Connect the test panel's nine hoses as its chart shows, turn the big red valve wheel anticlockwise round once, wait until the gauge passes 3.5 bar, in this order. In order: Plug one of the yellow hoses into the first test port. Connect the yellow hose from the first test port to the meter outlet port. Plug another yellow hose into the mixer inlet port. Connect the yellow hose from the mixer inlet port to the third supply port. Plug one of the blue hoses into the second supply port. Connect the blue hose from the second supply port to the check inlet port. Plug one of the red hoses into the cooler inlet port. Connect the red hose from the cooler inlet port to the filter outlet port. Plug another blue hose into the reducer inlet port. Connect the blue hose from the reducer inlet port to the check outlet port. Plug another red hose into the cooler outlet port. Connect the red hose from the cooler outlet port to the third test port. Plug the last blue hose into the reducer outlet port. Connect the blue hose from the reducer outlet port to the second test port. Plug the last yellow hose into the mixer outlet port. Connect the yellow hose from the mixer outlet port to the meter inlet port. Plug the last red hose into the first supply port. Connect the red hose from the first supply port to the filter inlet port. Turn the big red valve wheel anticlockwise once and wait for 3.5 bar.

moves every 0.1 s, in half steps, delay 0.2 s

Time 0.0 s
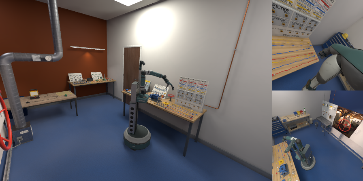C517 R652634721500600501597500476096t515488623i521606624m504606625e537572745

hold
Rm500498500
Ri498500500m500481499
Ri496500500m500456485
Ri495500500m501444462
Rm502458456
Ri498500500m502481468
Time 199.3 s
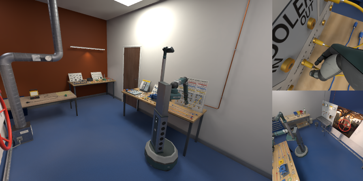C517 R753716767491569572552565444012t515528625i515566625m506543573e706587712

R495468462
R484466462
R473464468
R476442479
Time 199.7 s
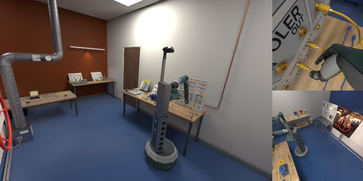C517 R753711761492570571552564443013t515527625i515567625m506543574e707580709

R483422489500498500500
R477434503499486496500
R468464519498472490500
R458496532498460484500
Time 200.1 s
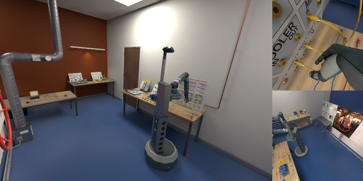C517 R748698755492570571553564444014t515527625i515567625m506543574e703566705

R448520539498454482500
R444528541497450480500
R443526539497450477500
R441524541498450476500
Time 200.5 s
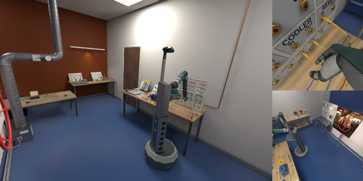C517 R739696761481572566573556460014t515527625i515567625m506543574e699564708

R441524541498450476500
R441526541498450476500
R441526541498452476500
R441524541498452476500
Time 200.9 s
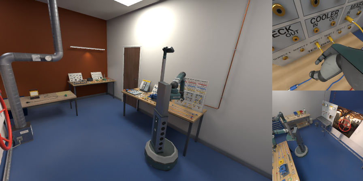C517 R726702769470578555591541491014t515527625i515567625m506543574e695568715

R441524541498452473500
R440524539498452473500
R440524539500452472500
R443530539501456473500
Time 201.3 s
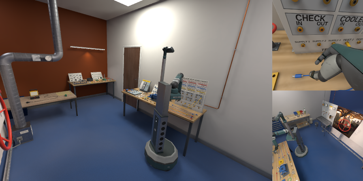C517 R714708777468585542594523526014t515527625i515567625m506543574e689574721

R447538535501462476500
R464550523500474483500
R482556510500488492500
R492546503500496497500
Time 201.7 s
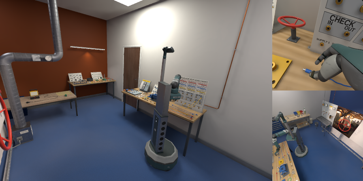C517 R702715784474591531583505556014t515527625i515567625m506543574e683582728

R497530500
R500514500
hold
hold
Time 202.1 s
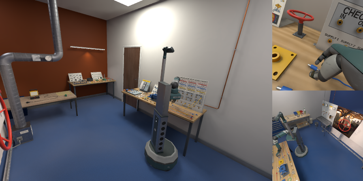C517 R700725786476593529579502561014t515527625i515567625m506543574e682592730

R507508504
R516518510500502500500
R524528512500504500500
R527534515
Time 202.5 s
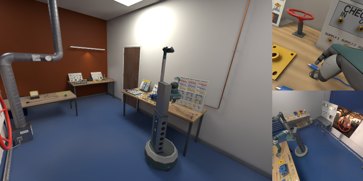C517 R701727786476592529580502560014t515527625i515567625m506543574e682595730

R521534510
R514530505
R507524501
R503518500
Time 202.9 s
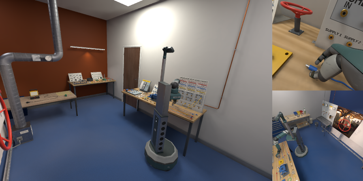C517 R705734789476593530581502559014t515527625i515567625m506543574e684603729

hold
hold
hold
hold
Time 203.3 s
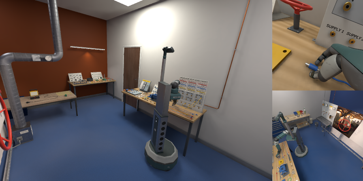C517 R706737789477593530581502559013t515527625i516567625m506543574e684605729

Rt500506500i500496500
hold
Rt500506500i500496500
Rt500506500i500495500
Rt499506499
Rt499506499i500495500
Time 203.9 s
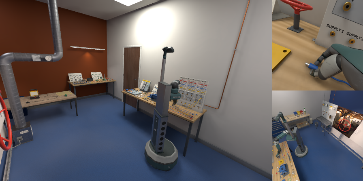C517 R706737789477593530581502559006t516532625i516563625m506543574e684605729

Ri501496499
R500502500500500500500t501511496i502489496m500500498
Rt502519493i503483493m500500497
Rm500500497
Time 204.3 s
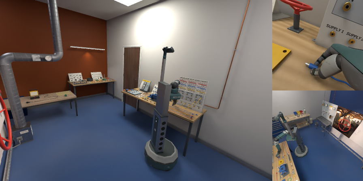C517 R706737789477593530581502559003t515534625i516561626m506543574e684605729

Rt501516495i502486495m500500497
Rt501517494i502484494m500500497
Rt502515495i502486495m500500497
Rt502518494i503484494m500500497
Rt502519493i503483493m500500497
R500500500m500500497
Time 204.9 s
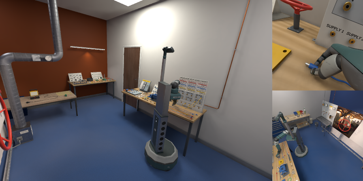C517 R706737789477593530581502559002t515535624i516560625m506544569e684605729

R500498500t502516494i502485494m500500497
R500494500t501510497i501491497m500500497
R501484499t501508498i501493498
R501474499m500501498
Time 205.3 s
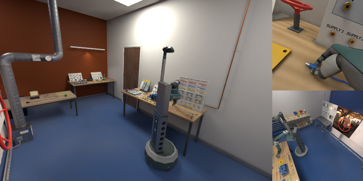C517 R706737789477593530581502559002t516535624i516560625m506544566e684605729

R500466500
R500462500t501509497m500501499
R500470500
R500486500
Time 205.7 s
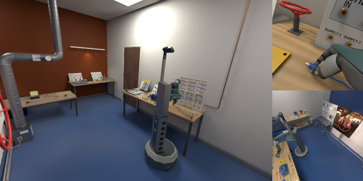C517 R706730789477593530581501559003t516535625i516561625m506545563e684598729

hold
hold
hold
hold
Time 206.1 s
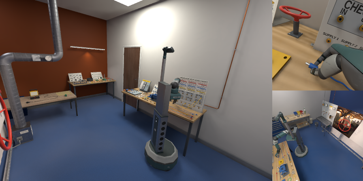C517 R706728789477593530581502559003t516535624i515561625m506545563e684596729

R503496497501506504500
R507494496500512508500
R513490493500518514500
R518486490502524518500
R522480485502530521500
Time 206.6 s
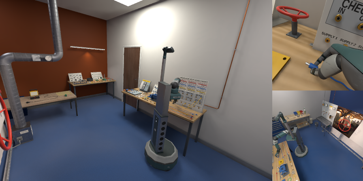C517 R706727789475592531583504555003t516535624i515561625m506545563e685595729

R525478483500536525500
R528478480502540527500
R529476481502542527500
R528476480502542527500
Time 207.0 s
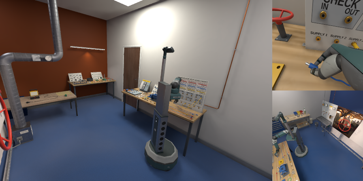C517 R710723786468587538592518536003t516535624i515561625m506545563e687591727

R528476480500542525500
R528476480500542525500
R527478481500542525500
R527476481502544524500
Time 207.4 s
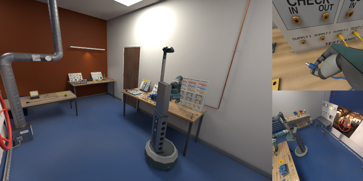C517 R716717783465579551593537506003t516535624i515561625m506545563e690585724

R527476481500544523500
R527476481500544523500
R525476480499544521500
R527476481499544521500
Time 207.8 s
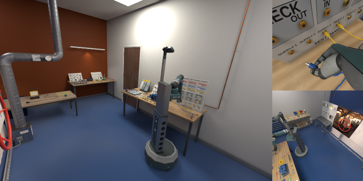C517 R722712779470572562581554477003t516535624i515561625m506545563e692580721

R525484483498544520500
R522514491499534516500
R523544500499522510500
R527546512499512504500i502490497
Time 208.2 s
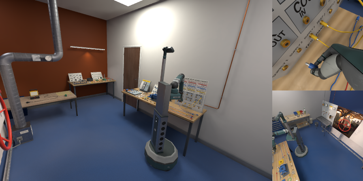C517 R729708776483568571557566451003t516535624i515561625m506545563e695577719

R533532523
R527520521t501511497i502488496
R517510514t502513496i502486495
R510504507t501511497i501488496
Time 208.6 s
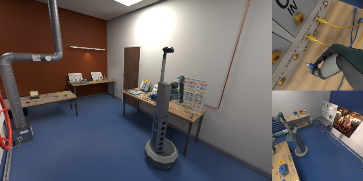C517 R734716779486568572551567446003t516535624i516561625m506545563e697585720

Rt501508498i501492498
R500500500
R500498500
Ri501491497
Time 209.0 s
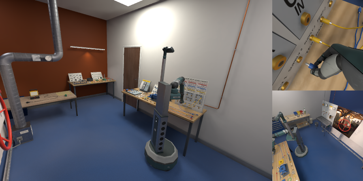C517 R736717781486568572551567446003t516535624i516561625m506545563e697589720

R500500500500502500500
R503500503
R507500504500502500500
R510498507501502499500
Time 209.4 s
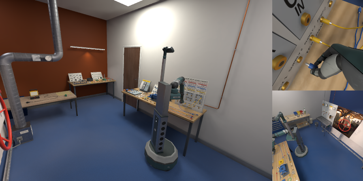C517 R736717781486568572551567446003t516535625i516560625m506545562e697588720

R510498507501502499500
R509500506
R507500507
R509498508
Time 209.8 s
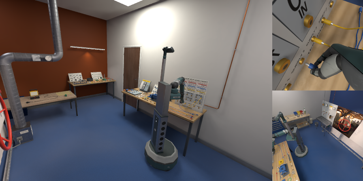C517 R738717782487567573550568446003t516535625i516560625m506545562e697590720

R509500506
R507500504
R506500506
hold
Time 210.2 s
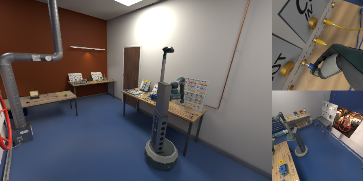C517 R740717784487568573550568446003t516535625i516560625m506545562e698591720

R503498503t502509497
Rt502511496i502489496
Rt502513495i502487495
Rt502515495i502485494
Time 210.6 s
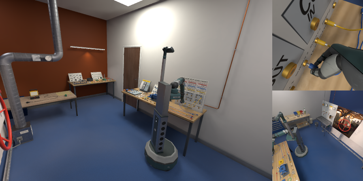C517 R741717784487568573550568446003t515535624i516561625m506545562e698592720

Rt503519493i504480492
Rt504528488i505473487
R503498503i505472487
R504496507i504471486
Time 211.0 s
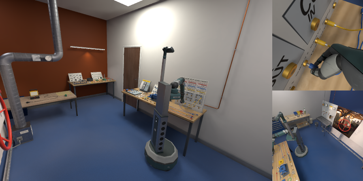C517 R741717784487568573550568446002t516536624i517560625m506545562e698592720

R506496508
R506496508
R507496510
R507496510
